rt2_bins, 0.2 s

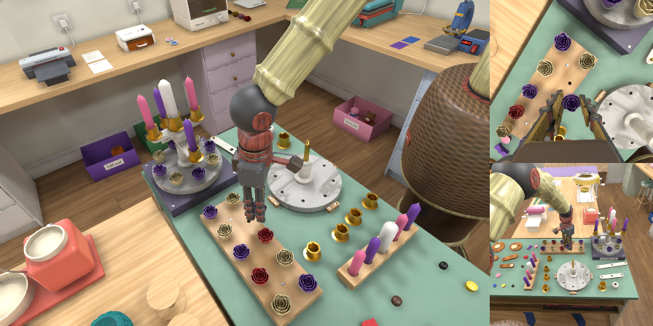R 589 420 89, 1 0 -100, 0 -100 0, 34. Camera 468 812 639, 25 -67 -70, -96 -28 -7

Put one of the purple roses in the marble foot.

0 93 118 132 128 128 128 201
